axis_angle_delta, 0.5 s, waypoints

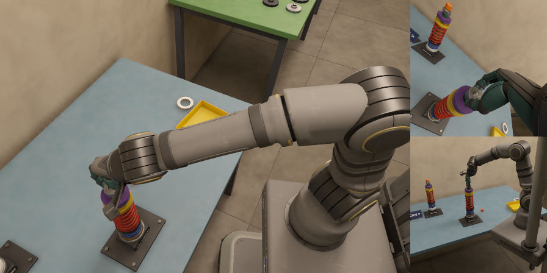R 520 33 299, 0 0 -100, 88 -47 0, 24, tips 18 20 104, 20 57 105, 9 56 105. Base. Camera 320 298 852, 4 -60 -80, -99 -11 4

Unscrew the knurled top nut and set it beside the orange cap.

position: 0.1 -0.3 0.0; rotation: -0.01 -0.01 1.00 29.3; gripper: 0.5; thumb: -0.2 4.3 -2.3; index: -0.3 -2.3 -0.9; middle: -0.5 -2.1 -1.1
base: 0.0 0.0 0.0
